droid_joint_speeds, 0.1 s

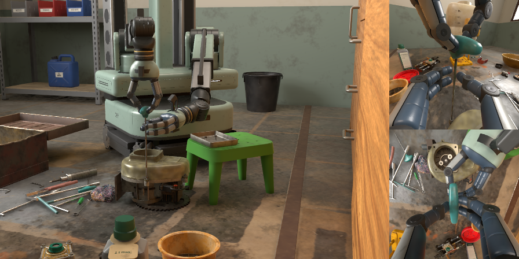R joints 18 95 196 0 -96 -71, 633 -360 341, 0 0 -100, 60 80 0, 11, tips 0 -15 145, 12 13 146, -12 13 146. L joints -31 69 201 106 -41 -26, 631 -353 276, 34 -93 -11, -94 -34 0, 7, tips 0 13 146, 12 -11 147, -12 -11 146. Torso joints 18. Camera 1989 -900 585, -87 45 -21, 46 89 0

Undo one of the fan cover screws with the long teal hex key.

[0.00, 0.00, 0.001, 0.00, 0.00, -2.08, 1.00, 0.000, 0.000, 0.000, 0.000, 0.000, 0.000, 0.000, 0.000, 0.000, 0.00, 0.00, 0.000, 0.00, 0.00, 0.00, 0.95, 0.000, 0.000, 0.000, 0.000, 0.000, 0.000, 0.000, 0.000, 0.000, 0.000]
